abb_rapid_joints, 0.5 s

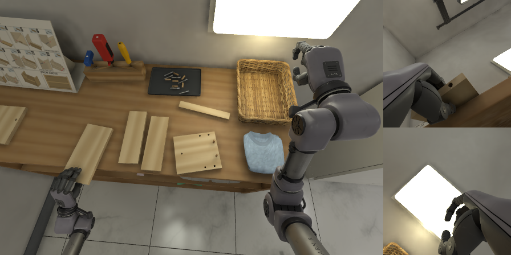R joints 23 9 131 6 -69 0, 581 -294 1109, 74 -4 -67, 67 9 73, 8, tips 16 30 108, 22 62 109, 5 43 74, -11 40 66, -27 38 59. L joints -23 26 67 13 84 19, 329 445 792, 97 -22 0, 0 0 -100, 8, tips 15 -33 124, 21 -56 126, 5 -56 125, -12 -56 122, -30 -55 110. Torso joints 376. Base. Head 0 66. Camera 220 0 1466, 41 0 -91, 0 -100 0
T_ROB_R: MoveAbsJ [22.9,9.1,130.7,6.2,-68.7,0.5], vmax, fine, tool0;
T_ROB_R: g_MoveTo 7.9;
T_ROB_R: Set_thumb [15.6,29.9,108.1];
T_ROB_R: Set_index [22.3,62.3,109.5];
T_ROB_R: Set_middle [5.0,43.2,73.9];
T_ROB_R: Set_ring [-11.3,40.3,66.0];
T_ROB_R: Set_little [-27.1,37.7,59.4];
T_ROB_L: MoveAbsJ [-23.4,26.5,66.5,12.9,84.2,19.2], vmax, fine, tool0;
T_ROB_L: g_MoveTo 8.5;
T_ROB_L: Set_thumb [14.6,-32.7,123.9];
T_ROB_L: Set_index [21.2,-55.9,125.9];
T_ROB_L: Set_middle [5.0,-56.4,124.9];
T_ROB_L: Set_ring [-11.6,-56.2,121.7];
T_ROB_L: Set_little [-29.8,-55.5,109.7];
Set_torso [375.8];
Set_base [0.0,0.0,0.0];
Set_head [0.0,65.9];

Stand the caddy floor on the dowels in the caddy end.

T_ROB_R: MoveAbsJ [23.0,9.1,130.6,6.2,-68.7,0.5], vmax, fine, tool0;
T_ROB_R: g_MoveTo 7.7;
T_ROB_R: Set_thumb [15.2,30.3,108.1];
T_ROB_R: Set_index [22.6,62.0,109.4];
T_ROB_R: Set_middle [5.0,43.5,73.3];
T_ROB_R: Set_ring [-11.4,40.3,66.1];
T_ROB_R: Set_little [-27.1,37.7,59.5];
T_ROB_L: MoveAbsJ [-32.4,32.5,84.0,21.1,75.9,13.9], vmax, fine, tool0;
T_ROB_L: g_MoveTo 0.0;
T_ROB_L: Set_thumb [21.7,-77.8,97.8];
T_ROB_L: Set_index [18.3,-26.2,110.4];
T_ROB_L: Set_middle [5.0,-44.0,118.2];
T_ROB_L: Set_ring [-11.5,-49.7,119.5];
T_ROB_L: Set_little [-30.0,-51.4,108.8];
